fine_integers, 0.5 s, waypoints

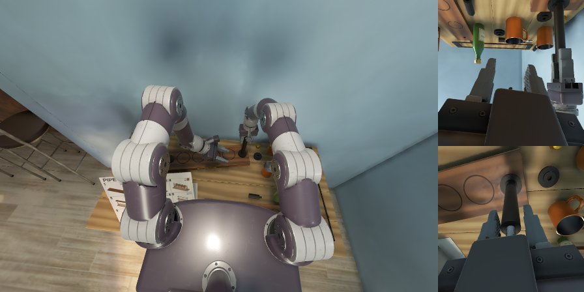R 559 -98 193, 0 1 -100, 13 -99 -1, 38. L 409 13 254, 9 -75 -66, 99 0 14, 46. Base. Camera 14 7 959, 54 5 -84, 9 -100 0
55866,-9794,19274,-31257,-2074,21,3823,40928,1314,25417,17330,16234,-6352,4598,0,0,0

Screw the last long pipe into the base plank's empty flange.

55363,-9924,26218,-31277,-1688,-17,3823,40910,1295,25433,17334,16235,-6347,4598,-3,0,3
